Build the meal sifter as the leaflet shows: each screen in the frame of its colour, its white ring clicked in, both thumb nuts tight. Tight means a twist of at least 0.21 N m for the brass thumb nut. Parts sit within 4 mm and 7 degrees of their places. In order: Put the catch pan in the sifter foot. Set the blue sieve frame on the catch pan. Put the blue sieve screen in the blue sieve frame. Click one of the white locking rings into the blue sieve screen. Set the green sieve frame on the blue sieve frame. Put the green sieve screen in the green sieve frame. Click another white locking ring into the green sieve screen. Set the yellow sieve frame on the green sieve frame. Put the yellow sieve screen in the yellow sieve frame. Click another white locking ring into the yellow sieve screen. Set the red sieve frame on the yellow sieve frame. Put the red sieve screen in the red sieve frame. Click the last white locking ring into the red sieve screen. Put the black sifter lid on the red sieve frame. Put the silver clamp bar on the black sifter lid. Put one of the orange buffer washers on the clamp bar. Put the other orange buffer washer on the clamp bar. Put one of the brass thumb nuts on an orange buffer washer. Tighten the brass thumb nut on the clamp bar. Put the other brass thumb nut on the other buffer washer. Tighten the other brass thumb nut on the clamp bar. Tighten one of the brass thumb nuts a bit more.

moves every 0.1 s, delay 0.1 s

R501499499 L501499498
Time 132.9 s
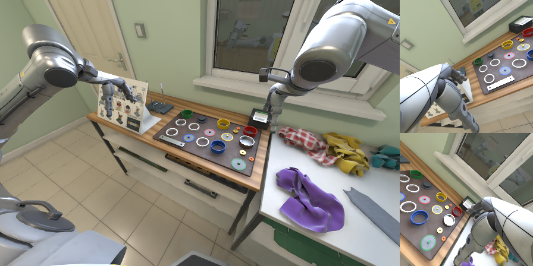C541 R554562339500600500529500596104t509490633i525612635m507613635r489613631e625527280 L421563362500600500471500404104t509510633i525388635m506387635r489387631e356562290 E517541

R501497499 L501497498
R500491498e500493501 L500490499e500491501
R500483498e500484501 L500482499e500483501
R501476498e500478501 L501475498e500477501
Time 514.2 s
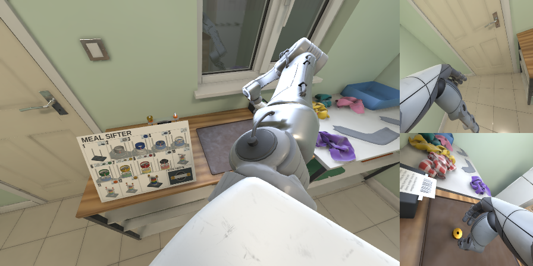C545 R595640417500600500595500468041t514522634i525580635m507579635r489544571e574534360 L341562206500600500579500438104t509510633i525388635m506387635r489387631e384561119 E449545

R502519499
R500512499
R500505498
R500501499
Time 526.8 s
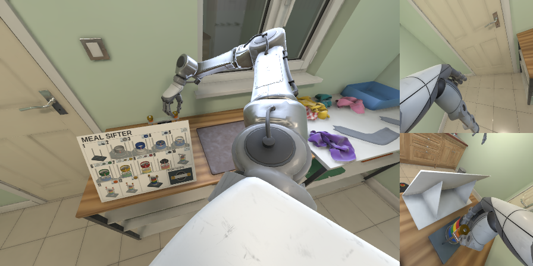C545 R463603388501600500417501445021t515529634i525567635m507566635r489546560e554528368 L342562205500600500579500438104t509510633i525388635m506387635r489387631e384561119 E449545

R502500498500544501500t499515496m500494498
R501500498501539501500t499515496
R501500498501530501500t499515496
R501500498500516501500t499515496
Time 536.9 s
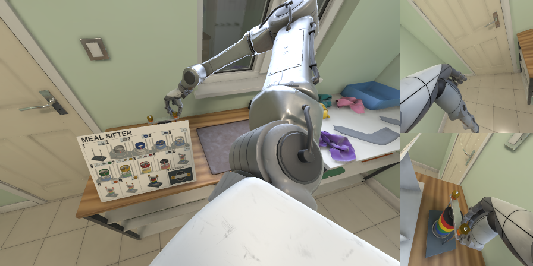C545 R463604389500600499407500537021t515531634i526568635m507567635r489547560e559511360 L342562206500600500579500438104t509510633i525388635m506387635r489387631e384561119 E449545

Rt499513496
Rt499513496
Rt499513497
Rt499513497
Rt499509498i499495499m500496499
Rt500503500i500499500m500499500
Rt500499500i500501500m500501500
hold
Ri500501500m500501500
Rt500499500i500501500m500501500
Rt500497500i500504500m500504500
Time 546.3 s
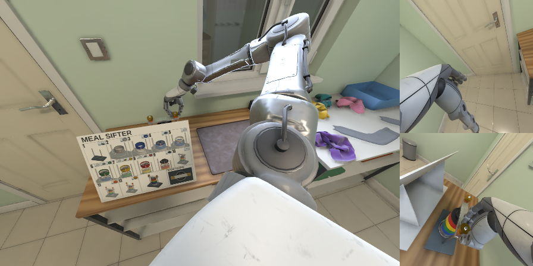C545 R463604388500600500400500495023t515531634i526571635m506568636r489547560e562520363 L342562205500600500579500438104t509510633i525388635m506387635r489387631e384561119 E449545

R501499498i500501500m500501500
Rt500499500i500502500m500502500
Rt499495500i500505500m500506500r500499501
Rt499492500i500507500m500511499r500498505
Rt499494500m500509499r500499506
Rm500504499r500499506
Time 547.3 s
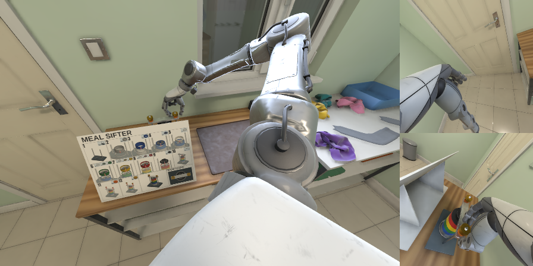C545 R463604388500600500400500495041t514523634i526579635m506579635r489544570e561520363 L341562206500600500579500438104t509510633i525388635m506387635r489387631e384561119 E449545

R501500500500450500500e467510515
R500500500500445500500r500500501
R499499500500444500500
R500499499500445499500
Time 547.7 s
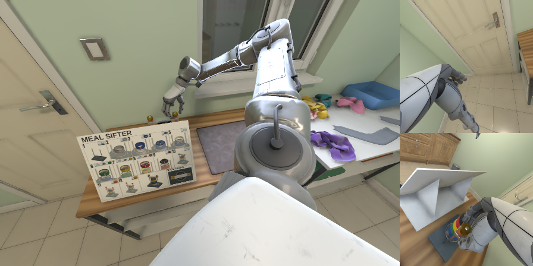C545 R463605388500600501423500436041t514523634i526579635m506579635r489544571e550524368 L341562206500600500579500438104t509510633i525388635m506387635r489387631e384561119 E449545

R500498499500445499500
R500499499500445499500e445507507
R500499499500444498500
R500499499501445498500
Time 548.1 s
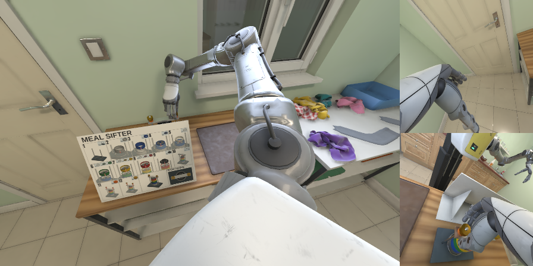C545 R463605388498600500493500400041t514523634i526579635m506579635r489544572e531528372 L342562205500600500579500438104t509510633i525388635m506387635r489387631e384561119 E449545

R500499499501445498500e458496497
R501499500501445498500
R501498500501444499500
R501498500501444499500e481484494
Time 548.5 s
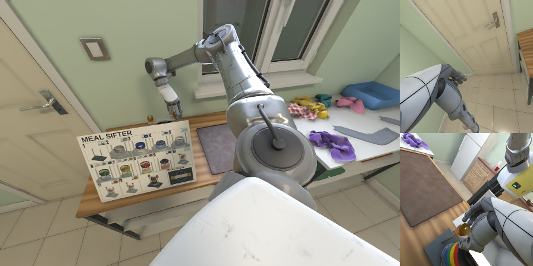C545 R464605388498600499568501426041t514523634i526579635m506579635r489544572e516527371 L342562205500600500579500438104t509510633i525388635m506387635r489387631e384561119 E449545

R501498500501445499500
R501498500502445499500
R501499500502445499500
R501499500501444499500e510481495
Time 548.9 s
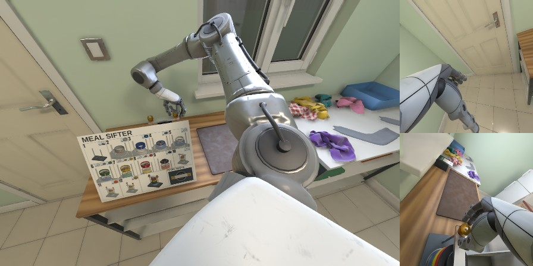C545 R464605388499600499600501498041t514523634i526579635m506579635r489544572e513520369 L342562205500600500579500438104t509510633i525388635m506387635r489387631e384561119 E449545

R501498500501444500500
R501498500501444500500
R501498500501445500500
R501499500500445501500e540490496
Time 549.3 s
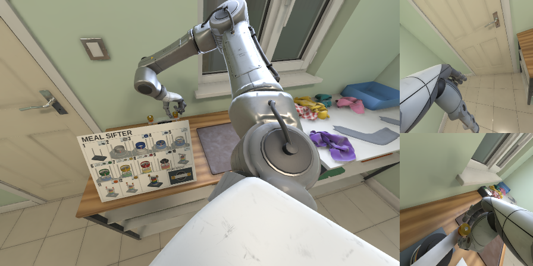C545 R464604388501600499570500572041t514523634i526579635m506579635r489544572e521513368 L342562205500600500579500438104t509510633i525388635m506387635r489387631e384561119 E449545

R500499500500444501500
R501498500500444501500
R501499500500445501500
R502499499500445502500
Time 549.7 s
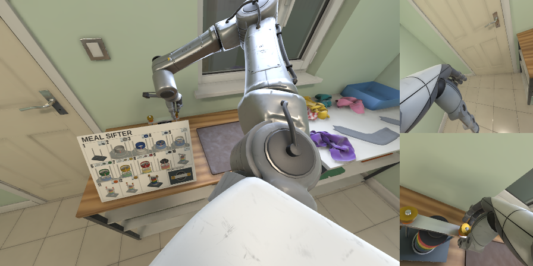C545 R463605388502600499496501600041t514523634i526579635m506579635r489544572e540511366 L342562206500600500579500438104t509510633i525388635m506387635r489387631e384561119 E449545

R502498500501458502500
R502498501501481503500
R500499500500495502500
hold
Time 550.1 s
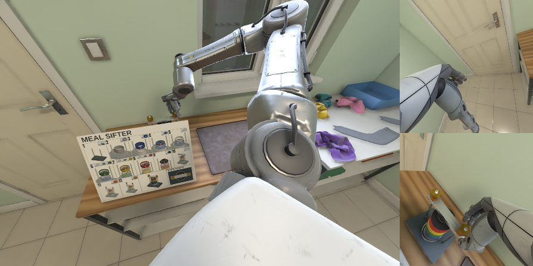C545 R463604389501600501442500582041t514523634i526579635m506579635r489544572e555514363 L341562206500600500579500438104t509510633i525388635m506387635r489387631e384561119 E449545

hold
Rm501501500
Rt501504500i500496500m501497500
Rt501505500i500495500m500496500
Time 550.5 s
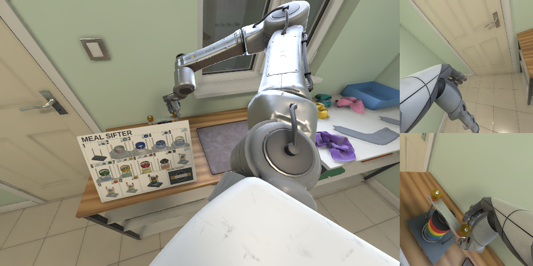C545 R463604388501600500442500581041t514523634i526579635m506579635r489544572e556514363 L342562206500600500579500438104t509510633i525388635m506387635r489387631e384561119 E449545

hold
Rt501504500i500495500m500496500
Rt501504500i500495500m500496500
Rt500499500i500495500m500496500
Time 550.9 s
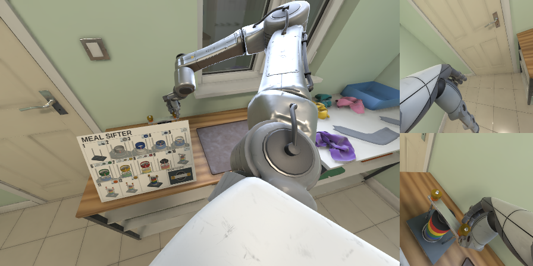C545 R463604388500600500442500581031t515527634i526574635m507575635r489544572e556514363 L342562206500600500579500438104t509510633i525388635m506387635r489387631e384561119 E449545

Ri500495500m500496500
Ri500495500m500496500
Ri500495500m500496500
Ri499500500m500496500
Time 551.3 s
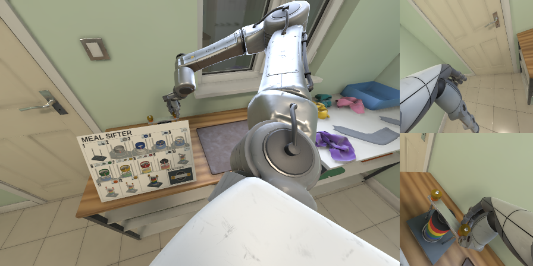C545 R463604389500600500442500581026t515526634i526568636m507569635r489544572e556514363 L342562206500600500579500438104t509510633i525388635m506387635r489387631e384561119 E449545

R501499499500514500500m500496501e485494503
R502500499499536500500t500503500i499497499m501500500
R501499499500551500500t501508499i500493499m500498499r500500498
R500500500500555499500t501513497i499491498m499495497r500500497e442494510
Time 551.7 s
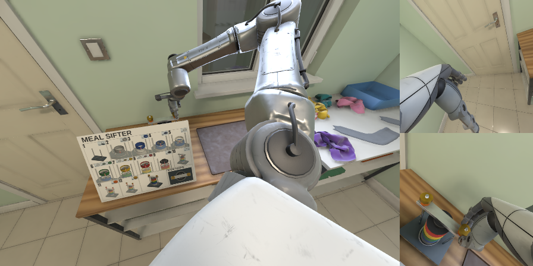C545 R463605389500600499472501596025t515527634i526568636m507569636r489544572e550512364 L341562206500600500579500438104t509510633i525388635m506387635r489387631e384561119 E449545

R501500500501556499500t501513497i499491498m499493497r500500497
R501499499501556499500t501514496i498491497m499492497r500500497
R502499499500555499500t501514497r500500497e448506503
R502500500500556499500t501514497r500500497
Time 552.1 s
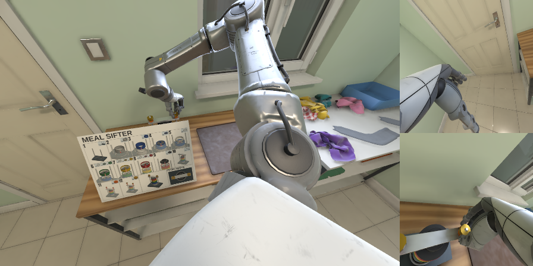C545 R463605389499600500550501586021t515530634i526566636m506568635r489544568e529512367 L342562206500600500579500438104t509510633i525388635m506387635r489387631e384561119 E449545

R501499500500556499500t501514497r500500497
R501499499499555499500t501514496m500494498r500501497
R501500499499555500500t501514497r500501497
R501500499500555500500t501514497r500501497
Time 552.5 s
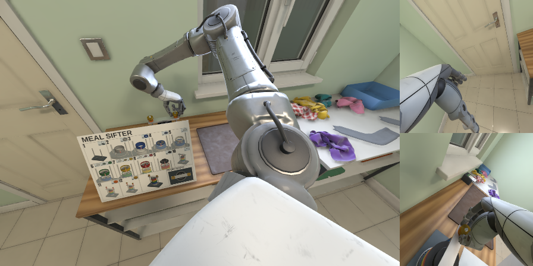C545 R464605389500600499597500523021t515529634i526566636m506568635r489544564e515516368 L342562205500600500579500438104t509510633i525388635m506387635r489387631e384561119 E449545

R501500499500555500500t500514497e491518504
R501500500500555500500t500513496r500501498
R501500500500556500500t500514496
R501500500500555501500t500513496r499502499
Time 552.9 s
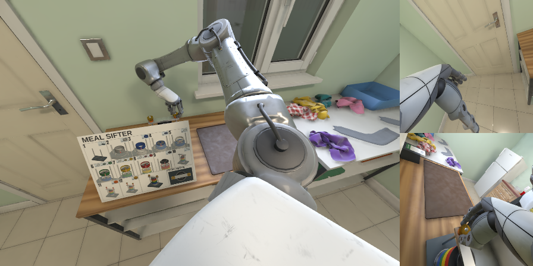C545 R464605388500600500583500445021t515530634i526566636m506568636r489545561e512524370 L342562205500600500579500438104t509510633i525388635m506387635r489387631e384561119 E449545

R501500500500555501500t500513496
R501500500500555501500t500513496e532506502
R502500500500555502500t500513497
R501499500500556502500t500513497
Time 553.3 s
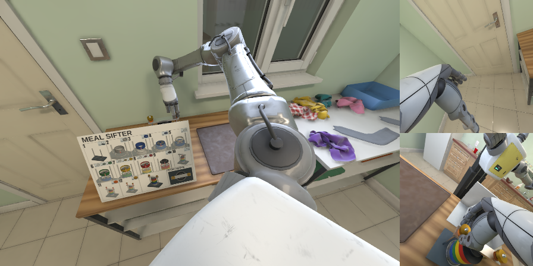C545 R464605388501600501518500402021t515530634i526566636m506568635r488547560e522529372 L342562205500600500579500438104t509510633i525388635m506387635r489387631e384561119 E449545

R501500500500556501500t500513497
R501500501500556501500t500513497e548492492
R502500501500556502500t500513497
R502500500501556502500t499513497
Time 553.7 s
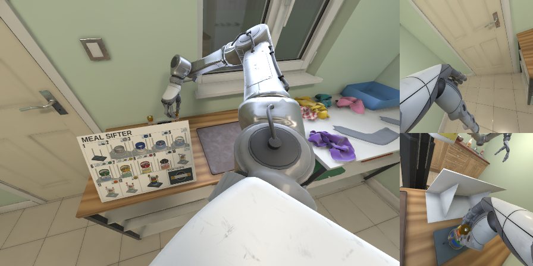C545 R463605388502600500441501419021t515530634i526566636m506568635r488547560e541527371 L342562206500600500579500438104t509510633i525388635m506387635r489387631e384561119 E449545

R502500501501556501500t499513497
R502500501501555501500t499513497
R502499500501541502500t499513497
R502499500501520503500t499513497i498490498
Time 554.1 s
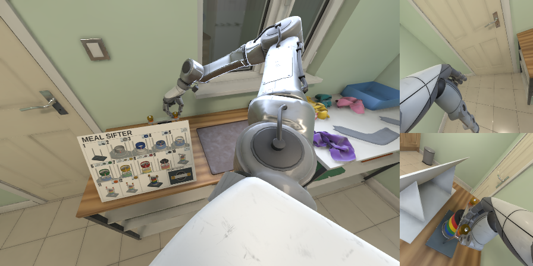C545 R463605388502600500401502486021t515530634i526566636m506568635r488547560e558522365 L341562206500600500579500438104t509510633i525388635m506387635r489387631e384561119 E449545

Rt499513496i498490497
Rt499513496
Rt499512497i498491497
Rt499506499i499496499m500497499
R502499500500500500500t500500501i500500501m500501500
Rt500499500i500501500
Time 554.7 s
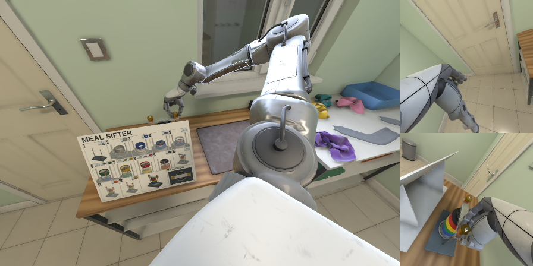C545 R463605388500600500400500495023t515529634i526567636m506569636r488547560e562521363 L342562206500600500579500438104t509510633i525388635m506387635r489387631e384561119 E449545

hold
Rt500499499i500501499m500500499
Rt500498500m500501500
Rt499495500i499505500m500505500r500499501
Rt499492500i500512499m500510499r500498505
Rt499494500i499514498m500508499r501497507
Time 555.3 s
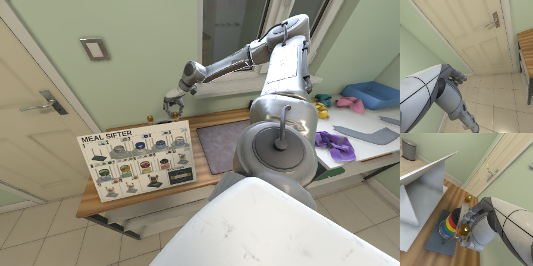C545 R463605388500600500400500495028t515527634i526570636m506572636r488547560e562521363 L342562206500600500579500438104t509510633i525388635m506387635r489387631e384561119 E449545

Rt500498500i500507499m500504500r501497507
Rt500501500i500501500r500499506
Ri500497501r500500504
R501500499500486499500
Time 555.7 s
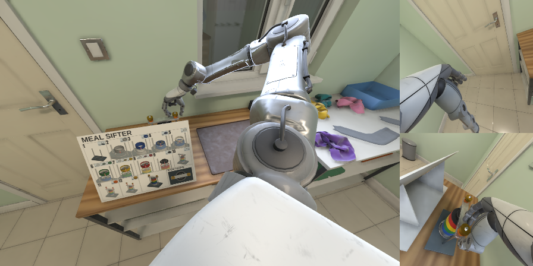C545 R463605388500600500400500495042t514522634i526581635m506579635r489543569e562521363 L341562206500600500579500438104t509510633i525388635m506387635r489387631e384561119 E449545

R501500499500464499500
R500500500500450500500e467511515
R500500500500445501500
R500499500500444500500
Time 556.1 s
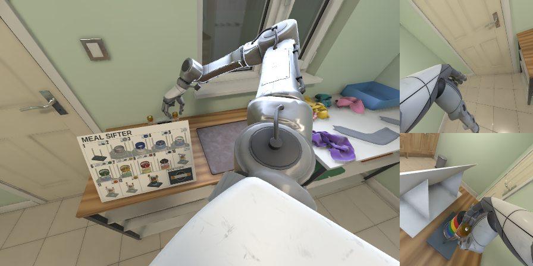C545 R463605388500600501411501454040t514522634i526579636m506579636r489544571e555524366 L341562206500600500579500438104t509510633i525388635m506387635r489387631e384561119 E449545

R500499499500444499500
R500498499500445499500e444507510
R500499499500445499500
R500498499500445498500
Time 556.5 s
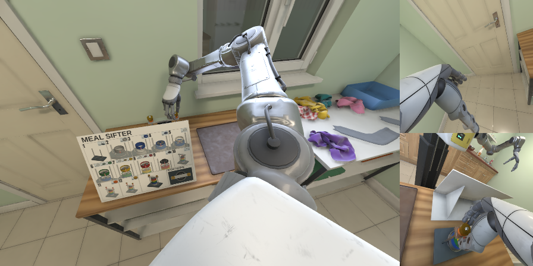C545 R463605388498600500473500404040t514522634i526579636m506579636r489544571e536528371 L342562205500600500579500438104t509510633i525388635m506387635r489387631e384561119 E449545

R500499499501444498500
R501499499501444499500
R501499499501444498500e465490495
R501498500501445498500
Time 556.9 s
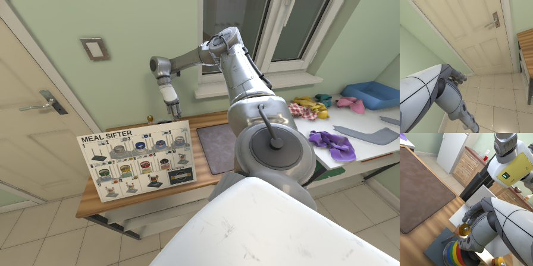C545 R463605388498600499551501414040t514522634i526579636m506579636r489544571e519528372 L342562205500600500579500438104t509510633i525388635m506387635r489387631e384561119 E449545

R501498500501445499500
R501499500501444499500
R501498500502444499500
R501498500502445500500e503480495
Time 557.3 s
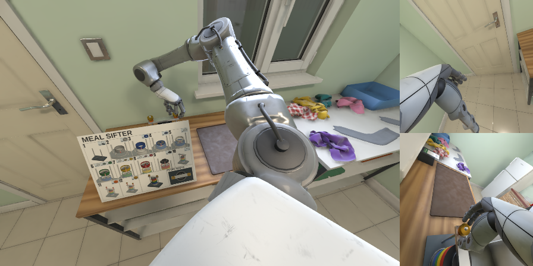C545 R464605388499600498598501478040t514522634i526579636m506579636r489544571e512522370 L342562205500600500579500438104t509510633i525388635m506387635r489387631e384561119 E449545

R501498500501445500500
R501499500501444499500
R501499500501444500500
R501499500501445500500e533489497
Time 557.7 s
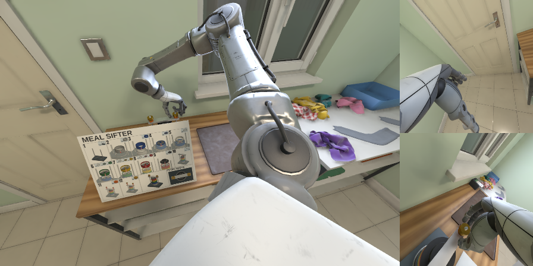C545 R463605388500600499583500556040t514522634i526579636m506579636r489544571e518515368 L342562205500600500579500438104t509510633i525388635m506387635r489387631e384561119 E449545

R501498500501445501500
R501498500500445501500
R502498500500444501500e552499493
R502499500500444501500
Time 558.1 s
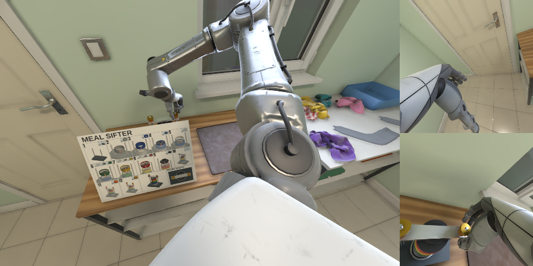C545 R463605388501600499517501599040t514522634i526579636m506579636r489544571e535512367 L342562206500600500579500438104t509510633i525388635m506387635r489387631e384561119 E449545

R501499499500444501500
R501499500500458502500
R501498501501481503500
R501498500500495502500
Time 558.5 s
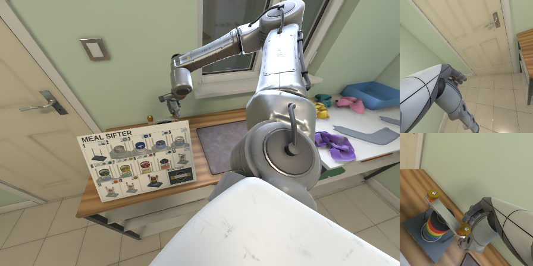C545 R463605388502600500446501584040t514522634i526579636m506579636r489544571e554514364 L341562206500600500579500438104t509510633i525388635m506387635r489387631e384561119 E449545

hold
hold
Ri500499500m501499500
Rt500503500i500496500m501496500
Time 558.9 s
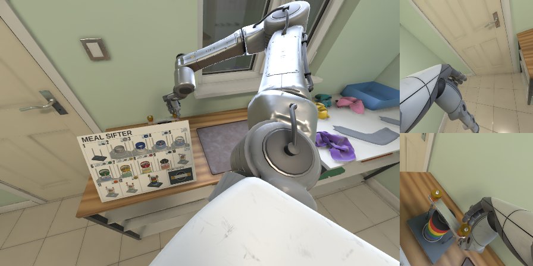C545 R463604388501600500442500581040t514522634i526579636m506579636r489544571e556514363 L341562206500600500579500438104t509510633i525388635m506387635r489387631e384561119 E449545

Rt501504500i500494500m500495500
Rt501504500i500494500m500494500
Rt501504500i500494500m500494500
Rt501503500i500494500m500494500
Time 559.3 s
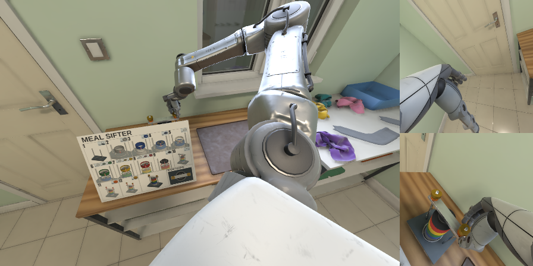C545 R463604388500600500442500581032t515526634i526573636m507574636r489544571e556514363 L342562206500600500579500438104t509510633i525388635m506387635r489387631e384561119 E449545

Rt501503500i500494500m500494500
Rt501504501i500499500m500494500
Rt501504500m500500499
Rt500502500i499496499m500498499
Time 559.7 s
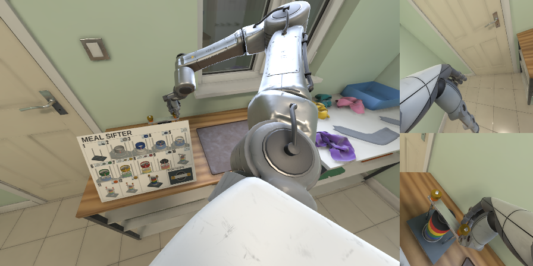C545 R463604388500600500442500581024t515529634i526569636m507569636r489544571e556514363 L342562206500600500579500438104t509510633i525388635m506387635r489387631e384561119 E449545

Rt500506498i499492498m500495498r500500499
Rt500508498i499491498m499492498r500500497
Rt500509498
R501500498500514500500t501510497r500500497
R501500498500536500500t501512496i498491497m500494497r500500497e466492508
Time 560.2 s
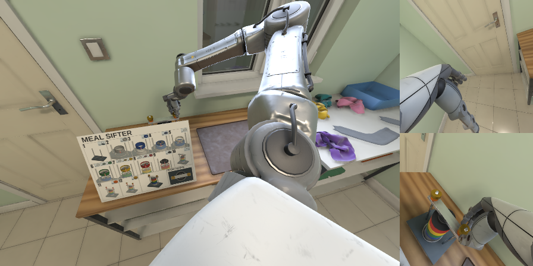C545 R463604388500600500442500581022t515530634i526568636m506567636r489544568e556514363 L342562206500600500579500438104t509510633i525388635m506387635r489387631e384561119 E449545

R500500499500551500500t501512496r500500497
R500500499500555499500t500511497i498490497m500493497r500500497
R500499499500556499500t500512497m500494498r500501497e442498508
R500499499501556499500t500512497r500501497
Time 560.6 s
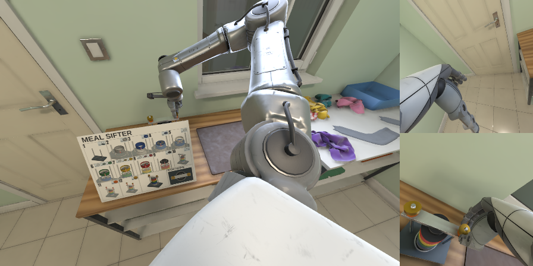C545 R463605389499600499502501600021t515530634i526568636m507567635r489544565e540512366 L342562206500600500579500438104t509510633i525388635m506387635r489387631e384561119 E449545

R500499499501556498500t500512497r500501497e447505504
R500500499500555499500t500513497i499492498m500495498r500501498
R500500499500556499500t500513497r500501498
R500500500500556499500t500513497r500501499e470515502
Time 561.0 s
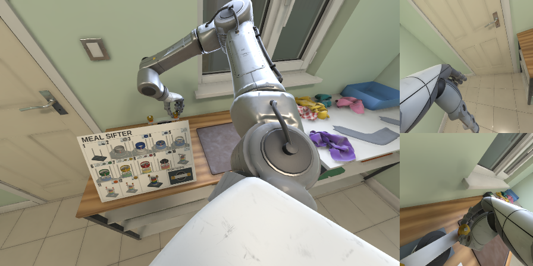C545 R464605388500600500574501567021t515530634i526568636m507567635r489545561e521514368 L342562206500600500579500438104t509510633i525388635m506387635r489387631e384561119 E449545

R500500500500556500500t500513497
R500500500500556500500t500512497
R501500501500555500500t500512497
R501500501500556501500t500512497i498491497
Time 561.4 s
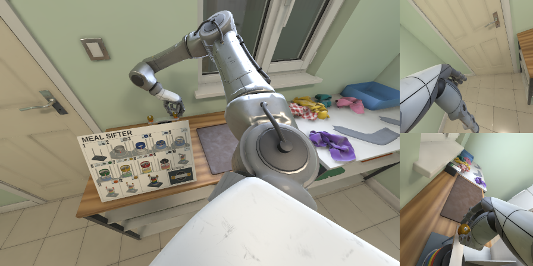C545 R464605388500600500600500493021t515530634i527568636m507567635r489546560e512521369 L342562206500600500579500438104t509510633i525388635m506387635r489387631e384561119 E449545

R501500500500556501500t500512497e508517505
R502500501500556501500t500512497
R502500501500556501500t500512497
R502500501500556501500t500512497
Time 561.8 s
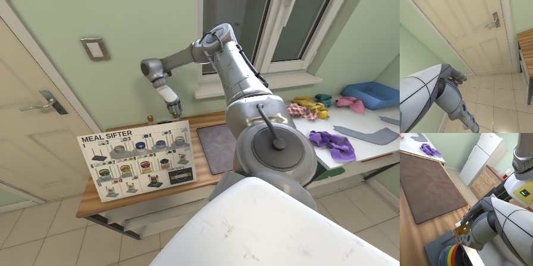C545 R463605388500600500563500423021t515530634i526567636m507567635r489546560e516527371 L342562205500600500579500438104t509510633i525388635m506387635r489387631e384561119 E449545

R502500501499556501500t500512497e537503501
R502500500499556501500t500513497
R502500500500556501500t500513497
R503500500500556501500t500513497i498492498
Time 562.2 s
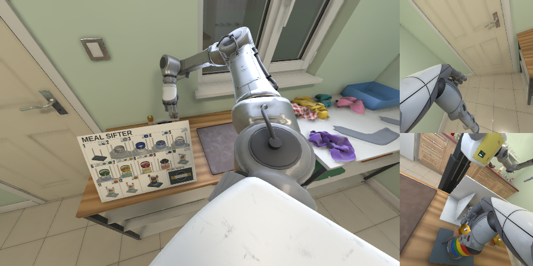C545 R463605388501600500487500401021t515530634i526567636m507567635r489546560e531529372 L342562205500600500579500438104t509510633i525388635m506387635r489387631e384561119 E449545

R503500500500557501500t500513497
R503500500500556501500t500513497
R503500500500556502500t500513497e542486484
R503500499501556502500t500513496
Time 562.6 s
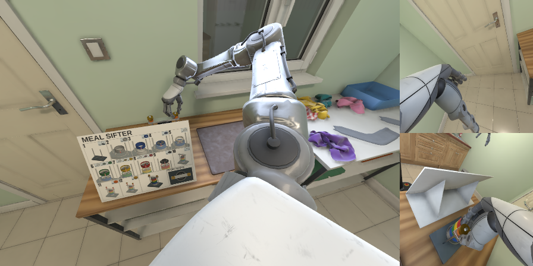C545 R463605388502600500419502441021t515530634i526567636m507567635r489546560e551525368 L342562205500600500579500438104t509510633i525388635m506387635r489387631e384561119 E449545

R502499499500542502500t500513496
R502499499500520502500t500512496
R501500499500506501500t500512497
Rt500512497
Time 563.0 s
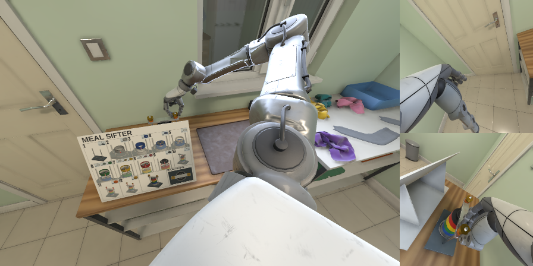C545 R463605388500600500400500494021t515530634i526568636m507568635r489546560e561521363 L342562206500600500579500438104t509510633i525388635m506387635r489387631e384561119 E449545

Rt500512497
Rt500506499i499496499m500497499
Rt500500499i500501500m500500501
Rt500499500m500501500
Ri500501500
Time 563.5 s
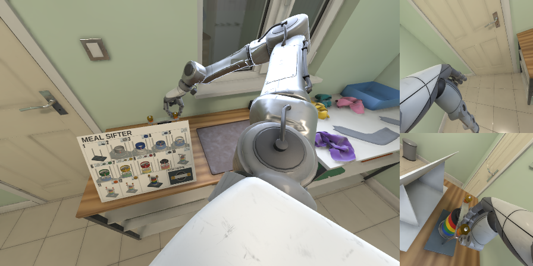C545 R463605388500600500400500495023t515529634i526568636m507568636r489546560e562521363 L342562206500600500579500438104t509510633i525388635m506387635r489387631e384561119 E449545

Rt500499500i500501500m500501499
Rt500499500i500501500m500501500
R501499499t499495500i500506500m500506500r500500501
Rt499493500i499510499m500511499r500498505
Ri499508499m500509499r500497507
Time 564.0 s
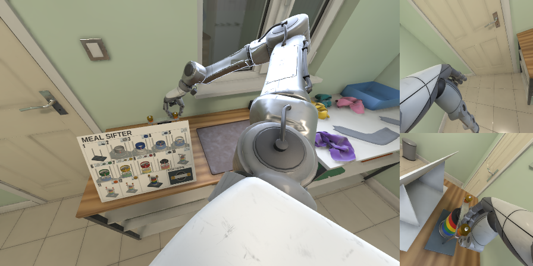C545 R463605388500600500400500495031t515526634i526573636m507573636r489546561e561521363 L342562206500600500579500438104t509510633i525388635m506387635r489387631e384561119 E449545

Rt500498501m500504500r500497507
Ri500501500r500499506
hold
R501500499500487500500t500501500
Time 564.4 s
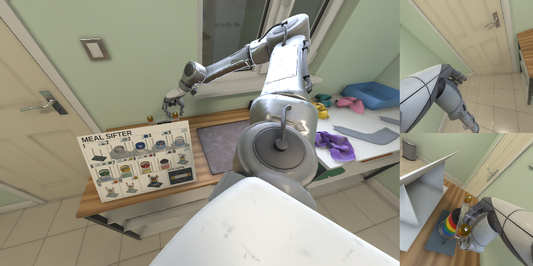C545 R463605388500600500400500495041t514522634i525579635m507579635r489543569e562521363 L341562206500600500579500438104t509510633i525388635m506387635r489387631e384561119 E449545

R501500499500466499500r500500501
R501500500500452500500
R500499500500448500500
R500499500500448500500
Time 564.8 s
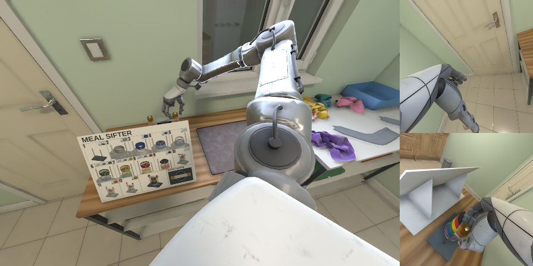C545 R463605388500600501415500447040t514523634i525579635m507579635r489543571e556524366 L341562206500600500579500438104t509510633i525388635m506387635r489387631e384561119 E449545

R500499500500448500500e448509514
R500499499500448499500
R500498499500448499500
R500499499500448498500
